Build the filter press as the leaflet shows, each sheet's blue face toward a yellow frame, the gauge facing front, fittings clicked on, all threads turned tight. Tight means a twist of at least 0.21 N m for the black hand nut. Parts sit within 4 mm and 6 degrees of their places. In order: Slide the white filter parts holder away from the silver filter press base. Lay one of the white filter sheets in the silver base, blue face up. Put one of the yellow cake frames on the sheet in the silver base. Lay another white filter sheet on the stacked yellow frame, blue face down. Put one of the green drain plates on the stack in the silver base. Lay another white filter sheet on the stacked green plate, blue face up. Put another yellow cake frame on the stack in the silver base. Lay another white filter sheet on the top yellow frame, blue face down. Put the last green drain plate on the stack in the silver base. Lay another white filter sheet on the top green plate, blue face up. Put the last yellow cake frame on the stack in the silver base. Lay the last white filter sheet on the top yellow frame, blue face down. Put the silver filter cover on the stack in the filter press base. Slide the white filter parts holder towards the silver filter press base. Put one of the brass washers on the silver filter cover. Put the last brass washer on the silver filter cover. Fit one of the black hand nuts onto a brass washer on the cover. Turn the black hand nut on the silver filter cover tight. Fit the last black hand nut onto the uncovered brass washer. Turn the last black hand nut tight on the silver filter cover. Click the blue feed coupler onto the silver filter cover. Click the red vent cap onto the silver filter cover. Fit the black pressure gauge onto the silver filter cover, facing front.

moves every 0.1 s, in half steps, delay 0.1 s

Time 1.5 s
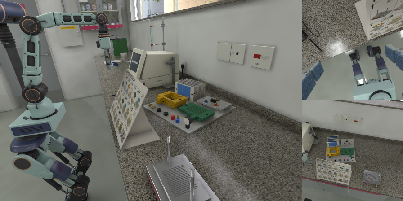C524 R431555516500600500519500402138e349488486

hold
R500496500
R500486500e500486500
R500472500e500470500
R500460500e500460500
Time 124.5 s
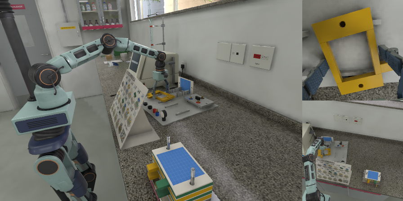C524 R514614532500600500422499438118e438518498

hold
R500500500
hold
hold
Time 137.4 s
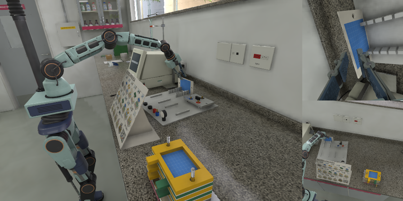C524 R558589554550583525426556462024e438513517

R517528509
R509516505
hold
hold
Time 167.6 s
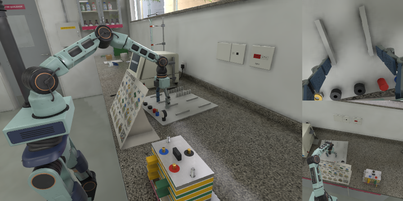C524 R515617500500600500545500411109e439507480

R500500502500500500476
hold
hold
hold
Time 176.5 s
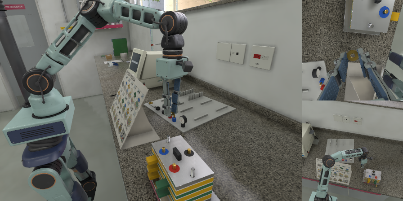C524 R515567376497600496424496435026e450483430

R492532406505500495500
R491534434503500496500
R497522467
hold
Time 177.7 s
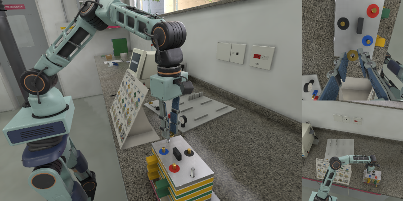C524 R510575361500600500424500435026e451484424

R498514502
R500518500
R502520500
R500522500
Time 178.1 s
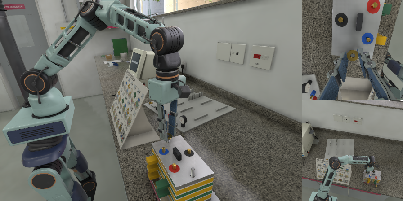C524 R509578362500600500424500435026e452485424

R500522500
R500514500
hold
hold
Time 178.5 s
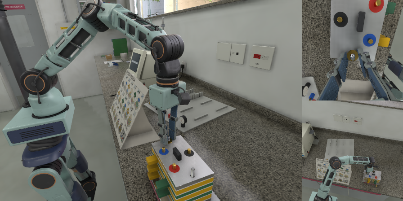C524 R510582362500600500424500435026e453486424

hold
R500500500500500500512
hold
hold
hold
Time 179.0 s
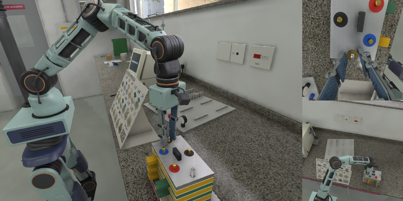C524 R510582362500600500424500435034e453486424

R500486500
R500458500
R501442520499498504500
R504442555502494512500
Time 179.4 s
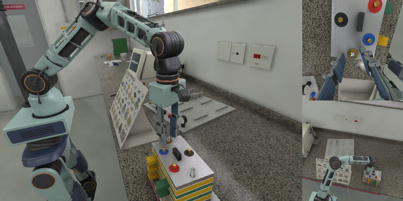C524 R510578362500600500424500435039e452484424

R511464589504490517500e500506538
R518490610504490517500e505514549
R519510620504492513500e503514551
R516518624505492509500e497512550
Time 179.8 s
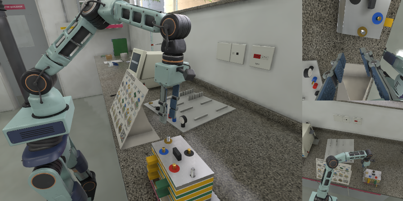C524 R512570383489599502429493430039e451485434

R512524625505492507500e495510550
R508526622505494505500e493510549
R502526622505496505500
R496524621
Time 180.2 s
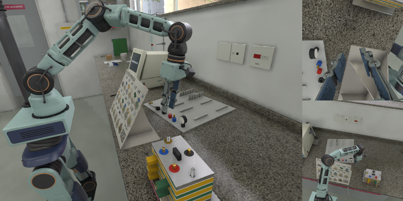C524 R515575407484599504432492427039e449487443

R491524618
R486526621502500500500
R483526619e472502554
R481528618502502498500e467504558
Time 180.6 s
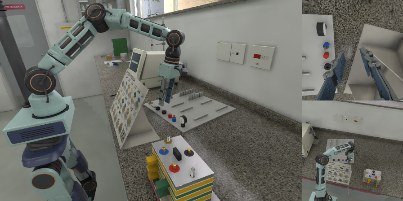C524 R513580433483598505433492426039e444487454

R477530618501502496500e464502555
R475532618501504494500e460502553
R473532617501504494500e460506551
R472532619499504494500
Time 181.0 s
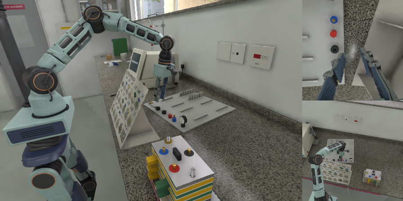C524 R508587459485599506432494427039e436488467

R471532615497504493500
R469532613497504493500
R470536611497506492500e460524553
R470546611496508489500e457532556
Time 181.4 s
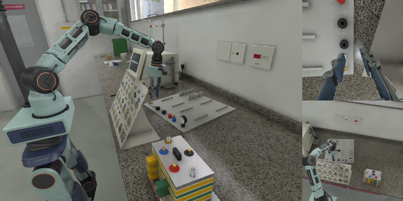C524 R501594485490599504429496430039e427491478

R474550595496510489500e462536551
R482550570496508489500
R490538539497506492500
hold
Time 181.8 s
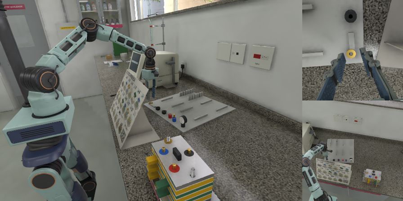C524 R496606507499600500424499435039e418500490

R500502500
R502500498
R500500500500500500500
R500500500
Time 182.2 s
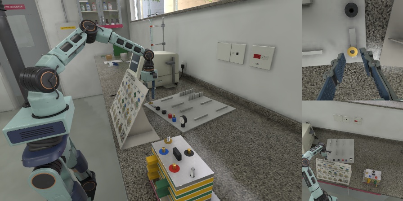C524 R496607508500600500424500435039e418500490

R500508500
R502524500
R502532500
R500530500
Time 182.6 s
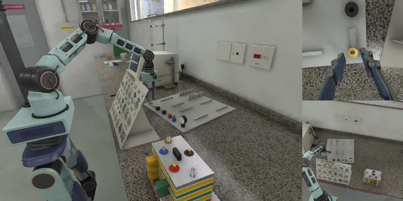C524 R496609508500600500424500435039e418501491

R500520500
R500508500
hold
R500500500500500500478
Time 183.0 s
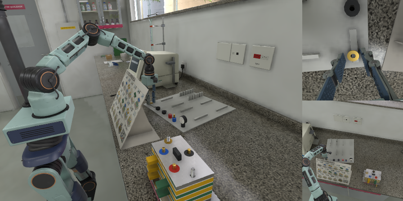C524 R496614508500600500424500435039e420503491

hold
hold
hold
hold
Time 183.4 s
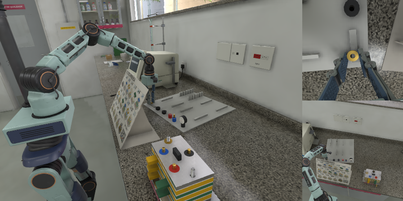C524 R496613508500600500424500435027e420503491

hold
hold
hold
R501474494
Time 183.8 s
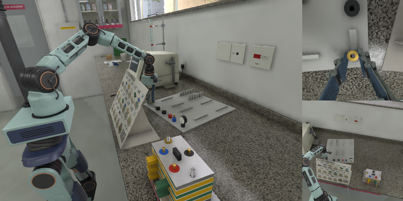C524 R496613508500600500424500435026e420503491

R505446480500500502500
R511430449497502508500
R518432418496502512500e521470469
R521444398496502512500
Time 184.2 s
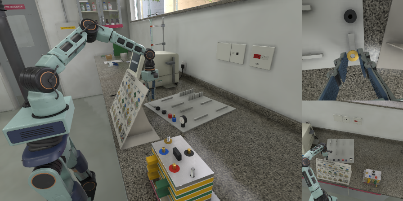C524 R497604503498600499423498436026e420498488

R522456388495502509500
R525462384495502507500
R525466386495502505500
R523468384495502505500e532488462
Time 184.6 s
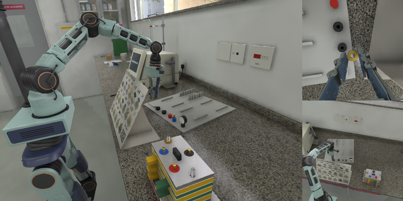C524 R502593479491600497423491437026e426492479

R525466382495500505500e534492462
R523466384497500506500e536492459
R523466386497502504500
R523466384497502504500
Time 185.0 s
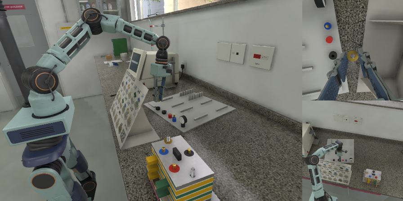C524 R508585450486599494423486438026e436488468

R523468384497500504500
R523470382
R521472382498500502500e535506453
R521474386498498502500
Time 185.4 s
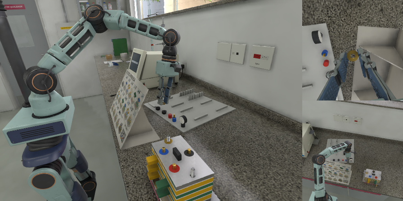C524 R512579427484599493423483439026e442487458

R519476384
R519476382
R520474380500498498500
R519474382
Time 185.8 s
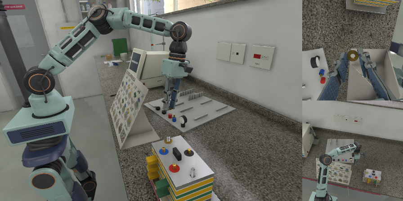C524 R517572398483598492424482438026e452489441

R519474382501498496500e529516427
R517474385501498496500
R517474383501498496500
R516478379501498494500
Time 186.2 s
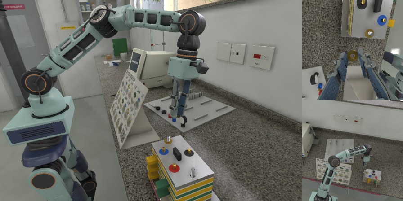C524 R521567376485599493424484437026e457492428

R515486381503498492500
R511496380503498490500
R512510378504500488500
R509528382506500487500
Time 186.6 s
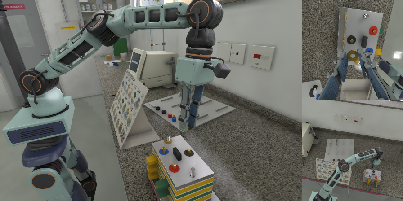C524 R524564349489599494425488435026e461499405

R506540390506500487500
R505542410506502489500
R503534438503502490500
R503520468
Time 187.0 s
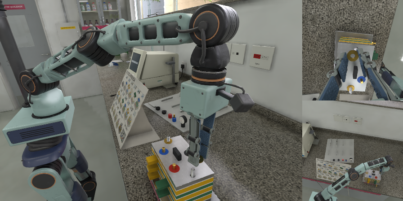C524 R525571325497600499424497435026e459512381

R501504490501500496500
hold
R502500502
hold
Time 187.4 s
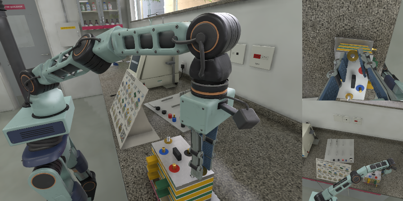C524 R525573321500600500424501436026e458515377

R500502502
R492504513
R486506524e513456561
R484506526
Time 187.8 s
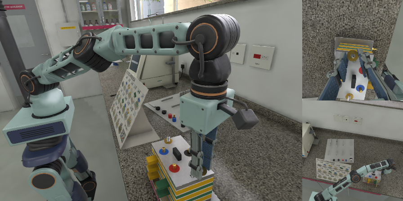C524 R524574323501600501424501436026e459510383

R487508520
R493512509500500502500
R498516502
R500520500
